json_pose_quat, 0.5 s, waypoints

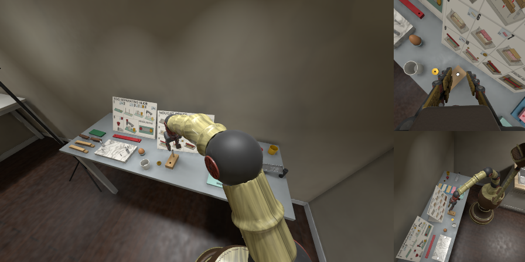R 590 481 154, 26 22 -94, 65 -76 1, 40. Camera 60 215 806, 73 14 -67, 20 -98 0
{"arm": {"position": [0.590, 0.481, 0.154], "rotation": [0.058, -0.923, -0.344, -0.165], "gripper": 0.040}}

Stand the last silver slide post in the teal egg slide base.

{"arm": {"position": [0.592, 0.488, 0.151], "rotation": [0.062, -0.921, -0.347, -0.168]}}
